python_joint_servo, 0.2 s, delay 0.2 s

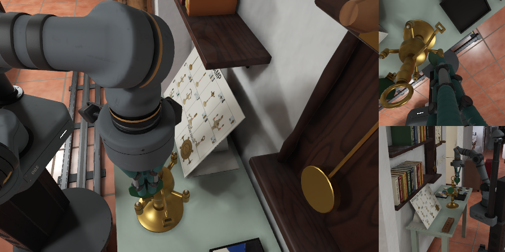R joints 47 -55 16 71 -37 115 -61, 503 -66 291, -2 1 -100, 51 -86 -2, 6. Torso joints 656. Base. Camera 617 -273 726, -13 65 -75, 97 25 5
arm.servo_j([0.828, -0.962, 0.286, 1.232, -0.654, 2.014, -1.069])
arm.gripper.move(0.006)
torso.move(0.656)
base.move(0.000, 0.000, 0.000)

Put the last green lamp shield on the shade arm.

arm.servo_j([0.787, -0.868, 0.420, 1.123, -0.643, 1.963, -1.102])
arm.gripper.move(0.000)
